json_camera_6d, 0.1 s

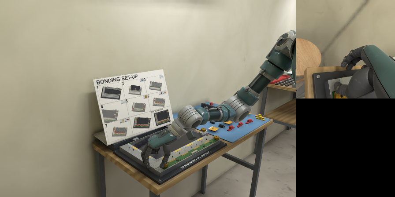R 27 250 920, -14 95 28, -98 -10 -15, 36, tips 20 22 124, 24 73 125, 6 74 125, -10 40 66, -22 39 60. Base. Camera 565, 1 -95 -30
{"arm": {"position": [0.027, 0.250, 0.920], "rotation": [0.113, 0.298, -0.948, -0.984, -0.098, -0.148], "gripper": 0.036, "thumb": [0.020, 0.022, 0.124], "index": [0.024, 0.073, 0.125], "middle": [0.006, 0.074, 0.125], "ring": [-0.010, 0.040, 0.066], "little": [-0.022, 0.039, 0.060]}, "base": [0.000, 0.000, 0.000]}

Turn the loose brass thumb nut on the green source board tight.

{"arm": {"position": [0.029, 0.246, 0.934], "rotation": [0.114, 0.300, -0.947, -0.984, -0.097, -0.149], "gripper": 0.035, "thumb": [0.013, 0.023, 0.124], "index": [0.024, 0.073, 0.125], "middle": [0.006, 0.075, 0.125], "ring": [-0.010, 0.040, 0.066], "little": [-0.021, 0.039, 0.060]}, "base": [0.000, 0.000, 0.000]}
